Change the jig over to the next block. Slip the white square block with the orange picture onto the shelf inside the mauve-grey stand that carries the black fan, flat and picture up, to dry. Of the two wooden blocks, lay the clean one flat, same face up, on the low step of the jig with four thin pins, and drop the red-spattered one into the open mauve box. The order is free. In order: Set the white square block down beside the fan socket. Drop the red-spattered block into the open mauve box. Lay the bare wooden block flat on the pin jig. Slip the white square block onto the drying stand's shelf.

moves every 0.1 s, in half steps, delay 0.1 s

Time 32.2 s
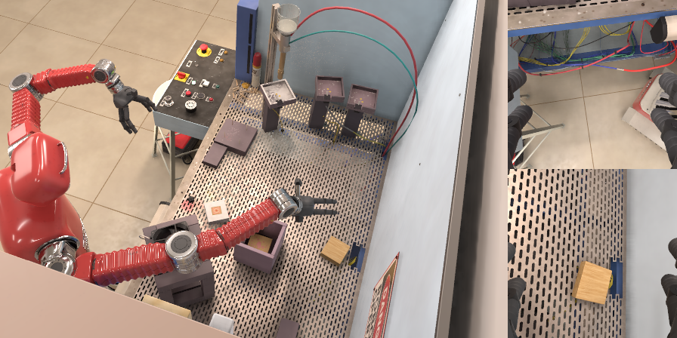C555 R573869470555571544583448480126t519426646i518574647m482574647r482426646e469836404 L411881568554579470452499412114t518565647i518435647m482435647r482565646e302860583

R486484533518484499500
R490490518509490500500
hold
hold
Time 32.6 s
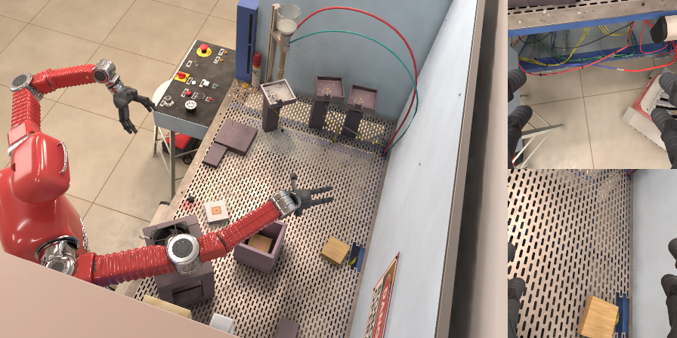C555 R571867476550566556585449484126t519426646i518574647m482574647r482426646e470837404 L411881567554579470452499412114t518565647i518435647m482435647r482565646e302860583

hold
hold
hold
R498498499
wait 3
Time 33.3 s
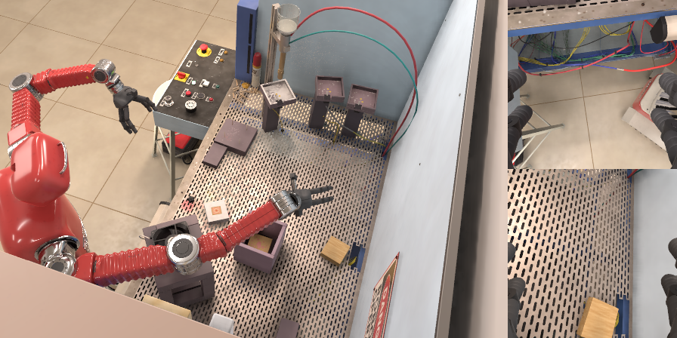C555 R571867477550566557585449484126t519426646i518574647m482574647r482426646e470837404 L411881567554579470452499412114t518565647i518435647m482435647r482565646e302860583

hold
Re498490499
hold
Re497484501
hold
